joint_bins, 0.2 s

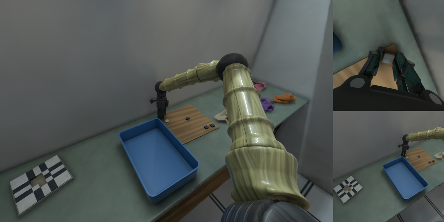R joints 112 46 35 76 -62 -58 -26, 846 -509 30, 1 0 -100, 65 -76 0, 36. Torso joints 662. Base. Camera 122 -51 706, 66 -46 -60, -57 -82 0

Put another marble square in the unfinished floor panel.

127 128 128 127 128 128 127 47 128 128 128 128
